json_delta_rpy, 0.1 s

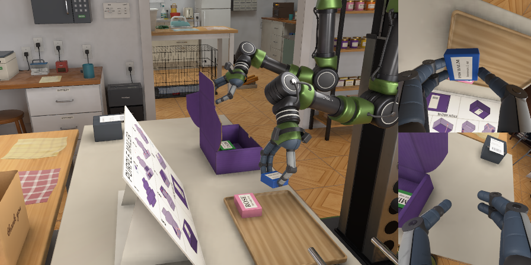R 510 -240 161, 78 8 -61, 31 -91 27, 44, tips 0 -32 146, 12 30 147, -12 30 147. L 494 325 89, 24 4 -97, -17 99 0, 47, tips 0 29 145, 12 -37 146, -12 -33 146. Base. Camera 876 1119 545, -20 -91 -36, -98 22 -1

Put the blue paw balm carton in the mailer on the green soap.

{"left": {"position": {"x": 0.1, "y": -22.9, "z": 9.6}, "rotation": {"roll": -0.5, "pitch": -0.9, "yaw": -7.1}, "grip": 0.26}}
